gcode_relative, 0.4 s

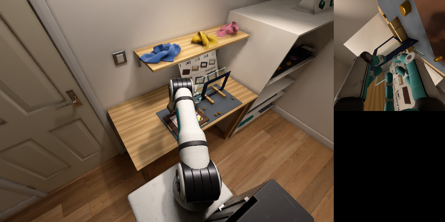R 575 -499 112, 7 -99 -10, 100 7 0, 38, tips 0 -27 147, 25 -8 146, 16 22 147, -16 22 147, -26 -8 147. Base. Head -32 50. Camera 8 144 911, 54 -34 -77, -53 -85 0

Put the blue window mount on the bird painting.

G91 G1 X0.2 Y-40.4 Z0.3 A-2.1 B-0.8 C-2.9 S38.4
